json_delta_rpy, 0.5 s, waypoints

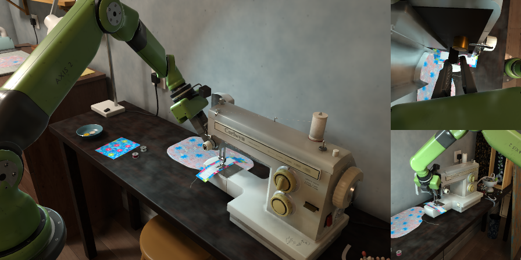R 349 381 148, 52 -27 -81, -46 -89 0, 18. Camera 301 -376 577, 0 89 -46, 100 -1 0

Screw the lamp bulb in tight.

{"arm": {"position": {"x": -3.7, "y": -0.3, "z": 1.8}, "rotation": {"roll": -0.3, "pitch": 0.0, "yaw": 5.9}, "grip": 0.17}}
